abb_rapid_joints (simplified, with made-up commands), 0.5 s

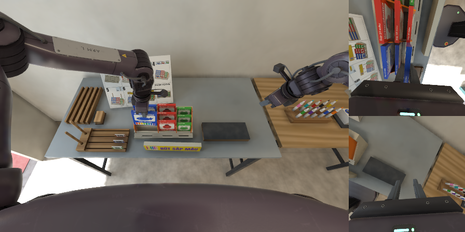R joints 71 80 -73 106 -68 -13 78, 512 -399 290, 38 0 -92, 52 -83 21, 34. L joints 105 20 -128 92 -63 11 70, 500 140 211, 1 11 -99, -100 0 -1, 12. Torso joints 876. Base. Head 0 57. Camera 126 -2 773, 54 0 -84, 0 -100 0
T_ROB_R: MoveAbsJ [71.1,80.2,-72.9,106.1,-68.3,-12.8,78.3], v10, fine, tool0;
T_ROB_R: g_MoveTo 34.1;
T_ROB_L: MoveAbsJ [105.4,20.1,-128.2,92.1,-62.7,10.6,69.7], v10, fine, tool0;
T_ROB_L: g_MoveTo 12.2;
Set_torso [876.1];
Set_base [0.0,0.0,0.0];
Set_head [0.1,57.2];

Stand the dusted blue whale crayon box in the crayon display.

T_ROB_R: MoveAbsJ [70.9,80.2,-73.1,106.0,-68.0,-12.9,78.1], v10, fine, tool0;
T_ROB_L: MoveAbsJ [98.8,25.8,-127.2,90.3,-57.1,7.1,64.1], v100, fine, tool0;
T_ROB_L: g_MoveTo 0.2;
Set_torso [877.8];
Set_base [0.0,-0.2,0.0];
